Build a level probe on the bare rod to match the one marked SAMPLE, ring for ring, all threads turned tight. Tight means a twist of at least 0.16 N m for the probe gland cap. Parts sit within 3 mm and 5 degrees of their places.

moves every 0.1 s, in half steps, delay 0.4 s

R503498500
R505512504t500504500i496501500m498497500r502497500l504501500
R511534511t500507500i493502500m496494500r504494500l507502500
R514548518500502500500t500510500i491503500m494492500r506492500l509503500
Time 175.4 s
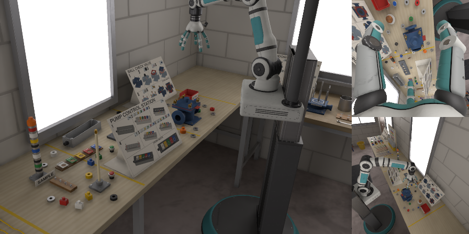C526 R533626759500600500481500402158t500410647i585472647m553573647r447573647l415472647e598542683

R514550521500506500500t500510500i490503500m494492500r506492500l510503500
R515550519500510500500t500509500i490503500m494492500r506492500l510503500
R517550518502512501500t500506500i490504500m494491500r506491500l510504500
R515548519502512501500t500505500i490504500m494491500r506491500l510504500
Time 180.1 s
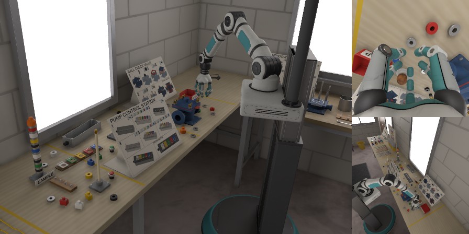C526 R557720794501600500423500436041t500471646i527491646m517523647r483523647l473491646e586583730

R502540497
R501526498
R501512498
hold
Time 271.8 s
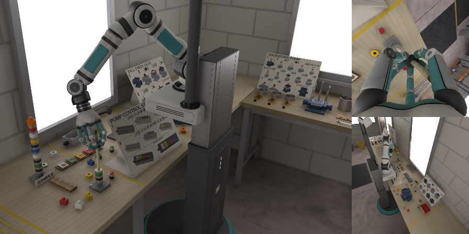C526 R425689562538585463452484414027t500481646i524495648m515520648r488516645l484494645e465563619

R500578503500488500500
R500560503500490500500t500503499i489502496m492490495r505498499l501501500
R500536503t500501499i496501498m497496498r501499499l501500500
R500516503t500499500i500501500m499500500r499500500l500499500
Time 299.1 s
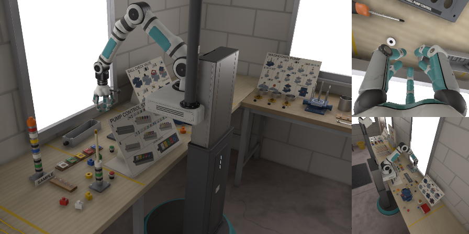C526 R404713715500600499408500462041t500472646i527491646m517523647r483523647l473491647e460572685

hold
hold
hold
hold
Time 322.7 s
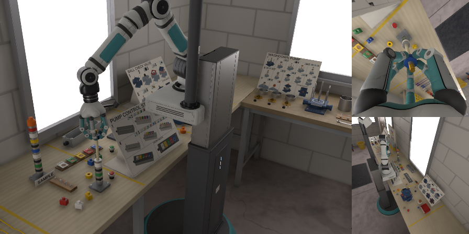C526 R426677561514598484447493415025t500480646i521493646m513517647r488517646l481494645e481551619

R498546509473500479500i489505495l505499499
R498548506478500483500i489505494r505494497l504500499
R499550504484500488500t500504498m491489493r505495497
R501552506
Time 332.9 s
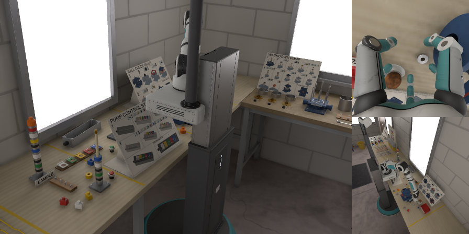C526 R532733782500600500405500468099t500442647i555482647m534547646r466547647l445482647e528584728

hold
Rt500502500i498500500m499499500r501499500l502500500
Rt500505500i495501500m497496500r503496500l505501500
Rt500509500i492502500m495493500r505493500l508502500
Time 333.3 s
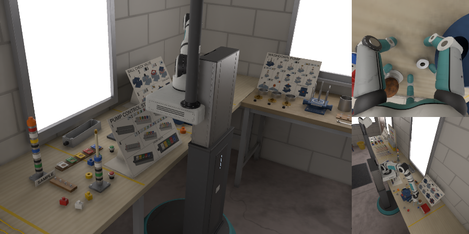C526 R532737782500600500405500468099t500442647i555482647m534547646r466547647l445482647e528587729

Rt500511500i490503500m493491500r506491500l510503500
Rt500511500i489504500m493490500r507490500l511504500
Rt500511500i488504500m493490500r507490500l512504500
Rt500511500i488504500m493490500r507490500l512504500
Rt500502500i495502500m497496500r503496500l504502500
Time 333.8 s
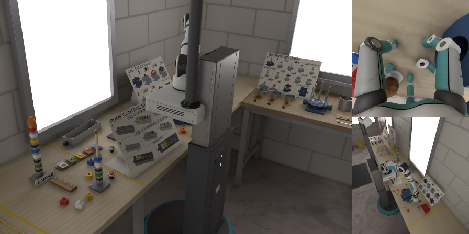C526 R532737782500600500405500468085t500450647i548484647m530541647r470541647l452484647e528587729

Rt500506498i492503497m495494498r505494498l507503498
Rt500512496i485505494m490487495r509488495l515505494
Rt500518494i478507491m486481491r514481491l522507491
Rt500515495i481506492m488484492l519506492
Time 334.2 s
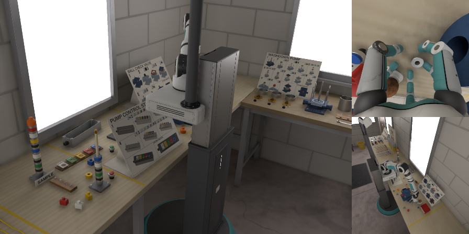C526 R532737782500600500405500468059t500462647i536488647m523531647r478530647l464488647e528587729

Rt500510497i487504495m492489495r508489495l513504495
Rt500489505i514496507m509512507r492512507l486495507
Ri517495508m511515508r490515508l483495508
Ri520494507r488517507l483495507
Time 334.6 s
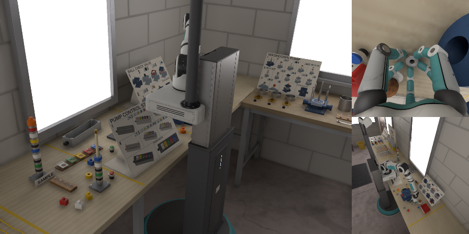C526 R532737782500600500405500468024t500478641i518494640m511515640r488516640l482494640e528587729

R501500498i507498502m504505502r496506502l493498502
Rt500501500i496502499m498497499r503497499l503501499
Rt500505500i492503499m495494499r505494499l507502499
R500500497r504494499
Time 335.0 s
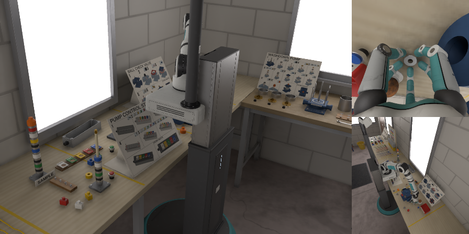C526 R532737782500600500405500468050t500468646i533489648m520527647r480528648l469490647e528587729

R500502497t500504501i494502500m497496500r503495500l505502500
R500504497t500504500i494502500m497496500r503495500l505502500
Rt500505500m497496500r503496500l505502500
Rt500506500i494502500m497495500r504495500l505502500
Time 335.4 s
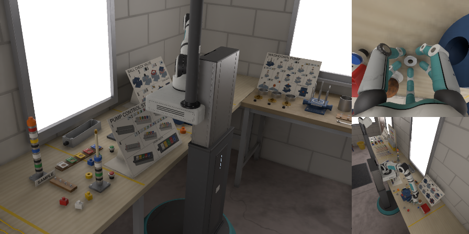C526 R532737782500600500405500469042t500471646i528491647m517524647r483524647l472491647e528587729

Rt500505500i494502500m497495500r503495500l505502500
Rt500505500i494502500m497495500r503495500l505502500
Rt500500499i499500500m497495500r500499500l506502500
Rt500504498i494502497m496495497r504494497l506502497
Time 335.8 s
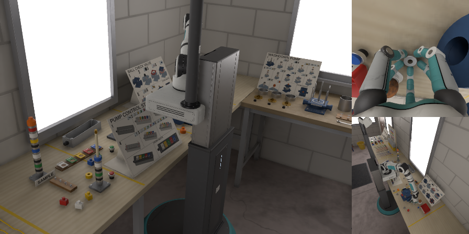C526 R532737782500600500405500468032t500477647i523493647m514520647r486520647l477493647e528587729

R501502498t500511495i485505492m491488492r509487492l514504492
R500484497t500517491i477507486m487482486r514481486l521507486
R498456499i477508486m486482486r514481486l522507486
R492424501500498500500i478508486l522506486
R483402502499496502500
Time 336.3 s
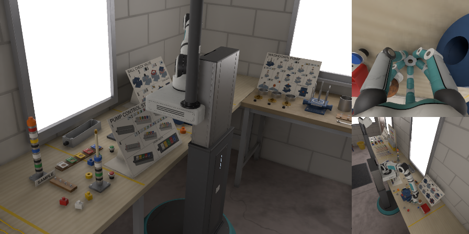C526 R532737782500600500405500468027t500479647i521493647m512517647r487518647l480494647e528587729

R472396496499494502500
R463400486500492500500i479508487l522505487
R455406473500490500500
R451414459500490500500
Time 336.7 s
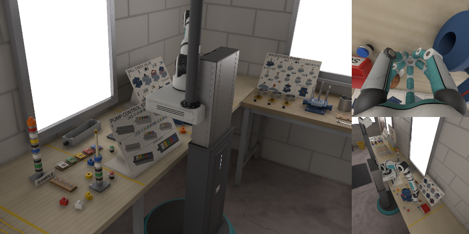C526 R531726782500600500405500468024t500480646i519493646m512516646r487517646l481495646e526577724

R445424447500490500500
R442432437499490502500
R440440431499490502500
R441448426500490500500
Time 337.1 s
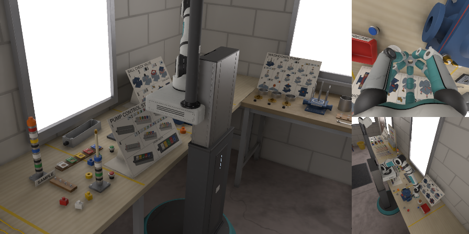C526 R522705779500600500408500462024t500480646i519493646m512516646r487517646l481495646e521562711

R439454422498490499500
R440460418497490500500
R441466416499490502500i479509487r515483487l522504487
R441470416499490502500
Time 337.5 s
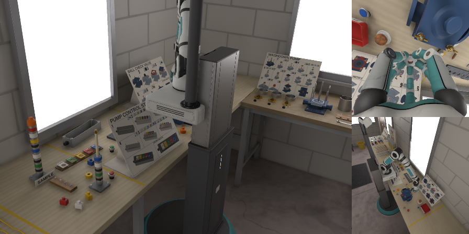C526 R509691765500600500411500455024t500480646i519493646m512516646r487517646l481495646e516550696

R439472415499490502500
R441474413499490502500
R441476413499490502500
R441476413499490502500
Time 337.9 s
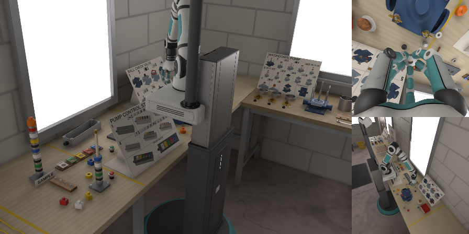C526 R496683747500600500415500448024t500480646i519493646m512516646r487517646l481494646e512542681

R441476413499490502500
R441476413497492500500
R441478413497492500500
R441478413499490502500
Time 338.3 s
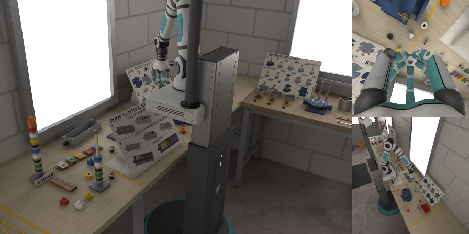C526 R483677728500600500419500442024t500480646i519493646m512516646r487517646l481494646e513538666

R441476413499490502500
R441476413499490502500
R441478413499490502500
R441478413497490500500
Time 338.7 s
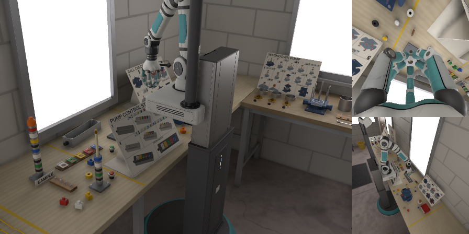C526 R470672709500600500423500436024t500480646i519493646m512516646r487517646l481494646e516536654

R441476413497490500500
R439476415499490502500
R442478415499490502500i479510487m486482486l522504487
R441478413496490502500
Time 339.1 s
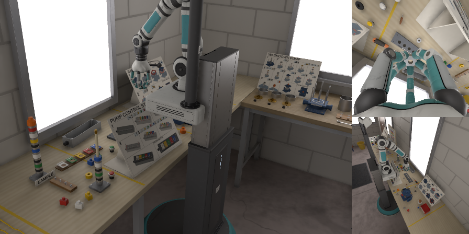C526 R457668690500600501428501431024t500480646i519493646m512516646r487517646l481494646e520536650

R442476412496490502500
R442476412499490502500
R442478412499490502500
R442478412497490500500
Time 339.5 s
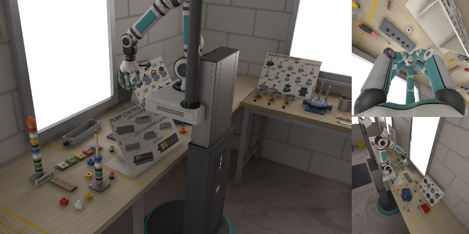C526 R444663671500600501434501425024t500480646i519494646m512516646r487517646l481494646e520536649

R442478412497490500500
R442476412497490500500r516484487
R445476411499490502500
R445476411499490502500
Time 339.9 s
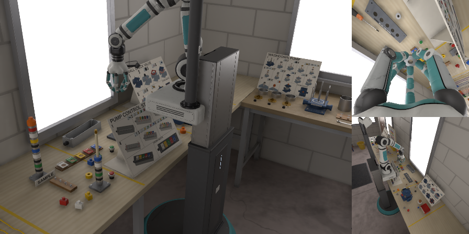C526 R432658651500600501439500420025t500480646i519494646m512516646r487517646l481494646e513536649

R445478411497490500500
R446478413497490500500
R451478419
R460480431
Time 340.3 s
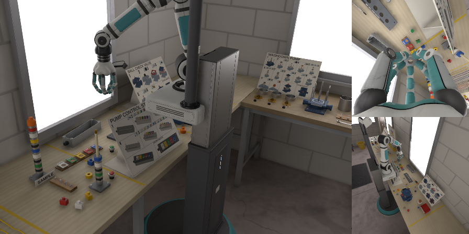C526 R419654632500600501446500416025t500480646i519494646m512516646r488517646l481494646e504538646

R478488460
hold
R503498502
hold
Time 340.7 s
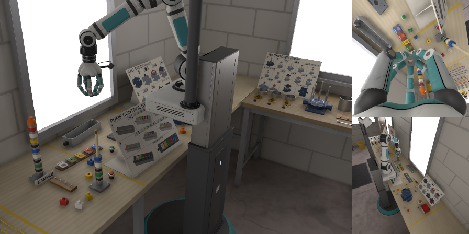C526 R407649613500600500450500413025t500480646i519494646m512516646r488517646l481494646e494541640

R502498501500498500500
hold
B497501500
B490505500
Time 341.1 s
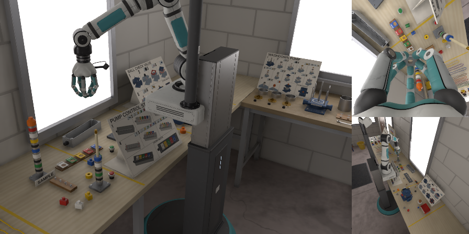C526 R406648610500600500450499413025t500480646i519494646m512516646r488517646l481494646e493541639

B479511500
Rm487481486 B469516501
B460520501
B455522501
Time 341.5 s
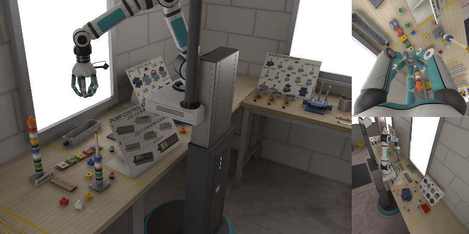C526 R406648609500600500451500413025t500480646i519494646m512516646r488517646l481494646e494541638

B452524501
B452524501
B455522501
B461520501
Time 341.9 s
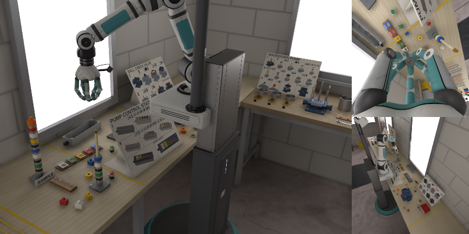C526 R415648595500600500451500413025t500480646i519494646m512516646r488517646l481494646e504541622

B468516501
B477512501
B488506501
hold
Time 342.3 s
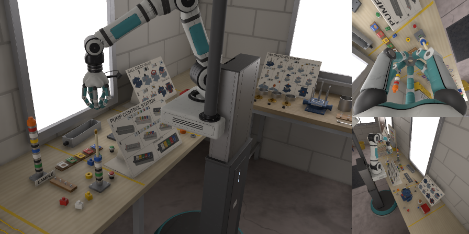C526 R427648575500600500451500413025t500480646i519494646m512516646r488517646l481494646e516541604

hold
hold
Rt500514492i479511486
hold
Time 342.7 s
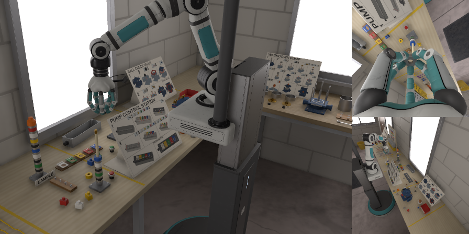C526 R433648567500600500452500413025t500480646i519494646m512516646r488517646l481494646e520541598

hold
hold
hold
R488512486
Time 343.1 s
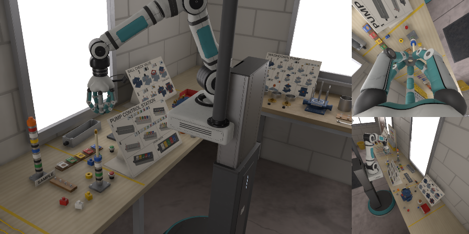C526 R432648568500600500452500413025t500480646i519494646m512516646r488517646l481494646e519541598

R476524472
R473528466
R476524472
R489512484
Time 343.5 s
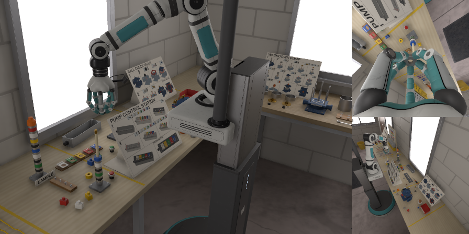C526 R432648567500600500452500413025t500480646i519494646m512516646r488517646l481494646e518542597

R500502497
R503496502
hold
hold
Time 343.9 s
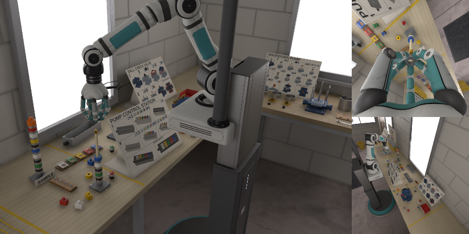C526 R426655561500600500452500412025t500480646i519494646m512516646r488517646l481494646e511545593

hold
R503498502
R505498504
hold
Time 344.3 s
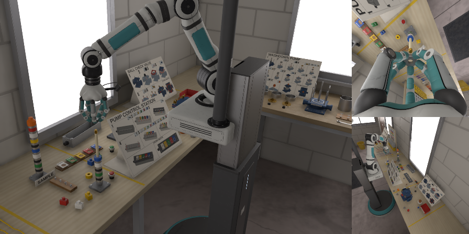C526 R426655561500600500452500413025t500480646i519494646m512516646r488517646l481494646e511545594

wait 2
R503516500
R503536500
R503540500
R502534501
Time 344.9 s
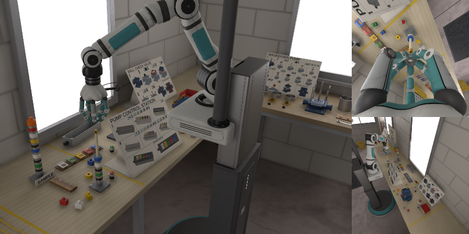C526 R426655561500600500452500413025t500480646i519494646m512516646r488517646l481494646e511545594

R502524501502500501500
R503516502
R503512500500500500500
R504510501
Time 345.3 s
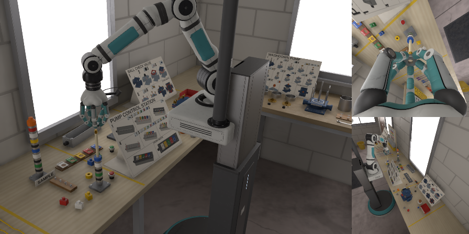C526 R426662561500600500452500413025t500480646i519494646m512516646r488517646l481494646e508547592

R503506502
hold
hold
hold
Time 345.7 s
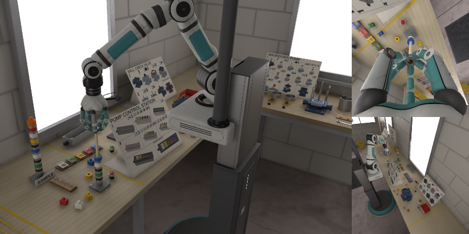C526 R426666561500600500452500413025t500480646i520494646m512516646r488517646l481494646e506548592

R502516504492500494500t500511495i483510489m488484488r512486490l519502490
R499536504485500486500t500509496i485509491m489486490r511488492l516501492
R498544506480500480500t500508497i487508492m491487491r510489493l514501493
R497544508477500477500t500507497i488507493m492488493r509491494l513501494
R497544510474500478500t500506497i489507493l512501494
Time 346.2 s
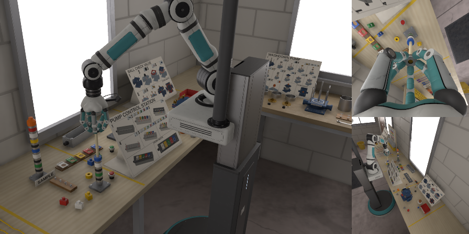C526 R426667561501600500452500412025t500480646i520494646m512516646r488517646l481494646e505549592

R497546510474500478500i489506494m492489493r508492495l510501495
R497550510473500476500t500505497m492489493r507493496l508500496
R495552509473500476500t500505498i488505494l506500498
R495550509474500475500t500504498i487504493r507494496l504500498
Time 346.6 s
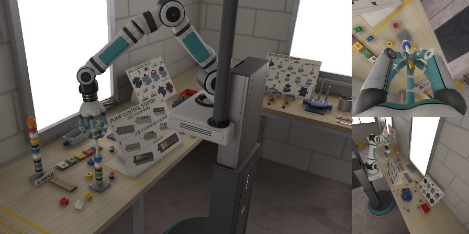C526 R426676561515598484451494413026t500480647i521495647m513517647r488518646l482494646e494555594

R498550509477500477500r506495497l503501500
R499550507485500486500i485503493l502502499
R501548506t500502499i489503495m491490494r504497498l501501499
R501532506t500501500i496501498m497496498r501499499l501500499
